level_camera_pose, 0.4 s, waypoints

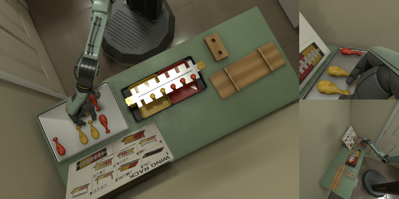R -283 1140 43, 28 81 -52, -90 3 -44, 14, tips 20 32 149, 20 80 150, 8 52 89, -13 49 79. Base. Camera 2028, -1 99 12, 100 1 0
R429785261528581448410503456014t500500500i500500500m500500500r500500500 B500500500

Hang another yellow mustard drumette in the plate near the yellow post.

R429791260528581448410503456015r500500499 B500500501
